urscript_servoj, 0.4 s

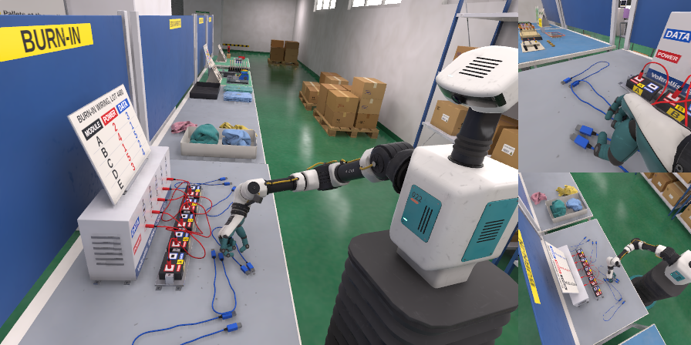R joints -4 56 97 96 -60 -14, 396 -350 889, -18 52 -83, 94 33 1, 13, tips 17 27 106, 17 67 108, 7 43 74, -10 41 66, -21 39 59. Torso joints 401. Base. Camera 635 440 1619, -31 -84 -44, -95 31 8
servoj([-0.0690, 0.9712, 1.6965, 1.6795, -1.0547, -0.2368])
rq_move(221)
set_thumb([0.017, 0.027, 0.106])
set_index([0.017, 0.067, 0.108])
set_middle([0.007, 0.043, 0.074])
set_ring([-0.010, 0.041, 0.066])
set_little([-0.021, 0.039, 0.059])
set_torso([0.401])
set_base([0.000, 0.000, 0.0000])

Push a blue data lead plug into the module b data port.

servoj([-0.0568, 0.9442, 1.6633, 1.6849, -1.0747, -0.2599])
rq_move(220)
set_ring([-0.010, 0.040, 0.066])
set_little([-0.021, 0.039, 0.060])
